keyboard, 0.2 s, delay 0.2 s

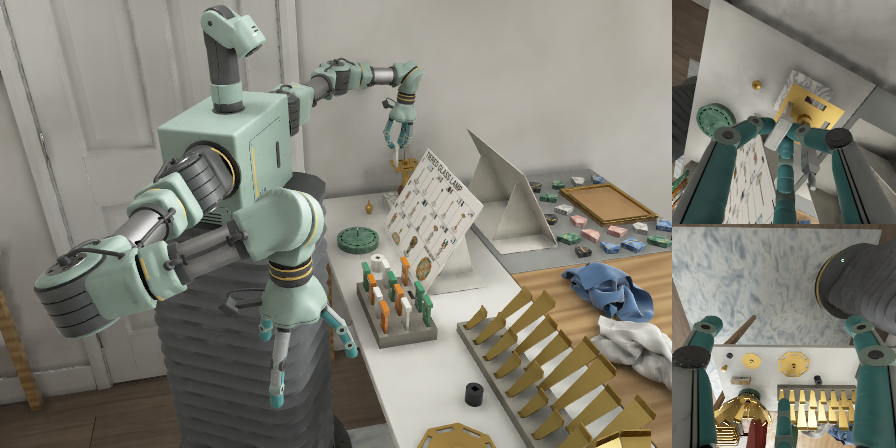R -72 596 660, 0 100 0, 30 0 95, 142, tips 0 -82 147, 71 41 147, -71 41 147. L 193 729 1856, -13 99 -2, 37 7 93, 10, tips 0 11 144, 18 -9 147, -8 -2 143. Base. Camera 969, -1 49 87, 100 3 0

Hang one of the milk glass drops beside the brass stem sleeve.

L> a1 f9 i1 l7 x10
